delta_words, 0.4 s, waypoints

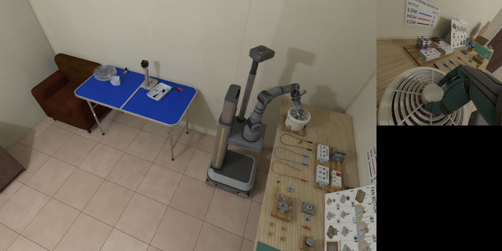R 906 1264 1247, 36 93 0, -4 1 -100, 25, tips 11 12 105, 12 61 105, 6 38 52. Base. Camera 1421, 0 75 66, 100 0 0

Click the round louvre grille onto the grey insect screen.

R down 9 tipaway 0 close 15t502529493i504473491m500500501 B500500500
